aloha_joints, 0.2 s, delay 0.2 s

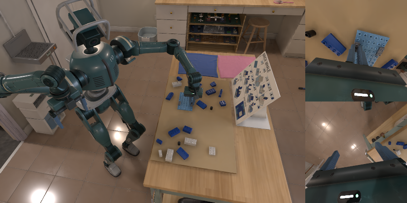R joints -5 127 34 101 -47 104 -150, 339 -340 378, 0 0 -100, 0 100 0, 110. L joints 85 50 -94 82 -92 82 -30, 524 313 36, -1 0 -100, -88 -47 1, 9. Torso joints 391. Base. Camera 968 -531 1008, -48 51 -71, 76 64 -5
[1.483, 0.871, -1.638, 1.426, -1.604, 1.438, -0.517, 0.08, -0.088, 2.209, 0.594, 1.770, -0.827, 1.823, -2.616, 1.00, 0.391, 0.000, 0.000, 0.000]

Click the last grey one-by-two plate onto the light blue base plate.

[1.468, 0.867, -1.643, 1.422, -1.615, 1.419, -0.515, 0.00, -0.093, 2.213, 0.595, 1.765, -0.826, 1.822, -2.618, 1.00, 0.391, 0.000, 0.000, 0.000]
